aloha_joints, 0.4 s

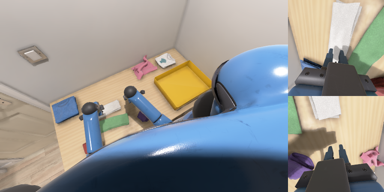R joints -22 -2 107 -7 -87 -69, 467 -88 80, 33 0 -94, 94 0 33, 22. L joints -12 -5 110 -4 -86 -78, 468 148 81, 33 0 -94, -94 0 -33, 22. Torso joints 726. Base. Camera 86 -28 851, 40 -19 -89, -43 -90 0
[-0.211, -0.088, 1.918, -0.069, -1.501, -1.363, 0.23, -0.386, -0.039, 1.868, -0.124, -1.518, -1.199, 0.23, 0.726, 0.000, 0.000, 0.000]

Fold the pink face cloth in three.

[-0.206, -0.089, 1.920, -0.067, -1.500, -1.367, 0.23, -0.390, -0.037, 1.866, -0.126, -1.519, -1.195, 0.23, 0.726, 0.005, -0.098, 0.002]
